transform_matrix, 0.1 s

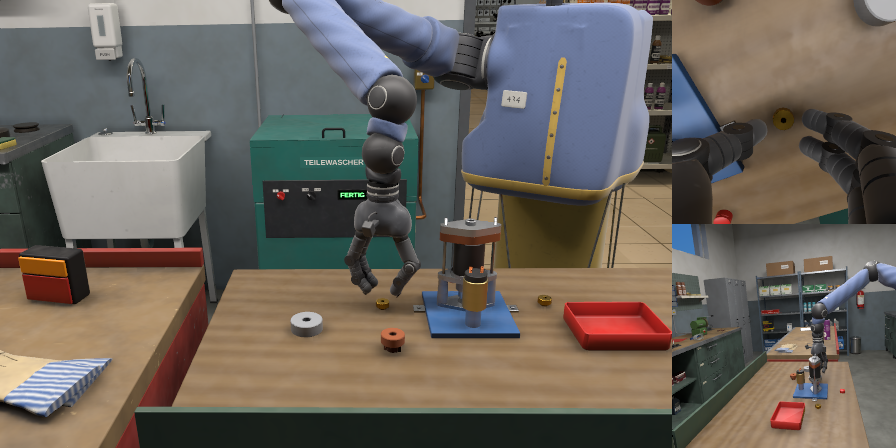R 745 -98 54, 0 0 -100, 10 -100 0, 33, tips 0 -29 176, 15 27 178, -15 27 178. Base. Camera 1693 438 578, -78 -53 -34, -56 83 -2
matrix: 0.995 0.100 -0.003 0.745 0.100 -0.995 0.002 -0.098 -0.003 -0.003 -1.000 0.054; gripper: 0.033; thumb: 0.000 -0.029 0.176; index: 0.015 0.027 0.178; middle: -0.015 0.027 0.178
base: 0.000 0.000 0.000

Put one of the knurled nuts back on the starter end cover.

matrix: 0.995 0.098 -0.003 0.746 0.098 -0.995 0.002 -0.095 -0.003 -0.003 -1.000 0.038; thumb: 0.000 -0.029 0.177; middle: -0.015 0.028 0.178
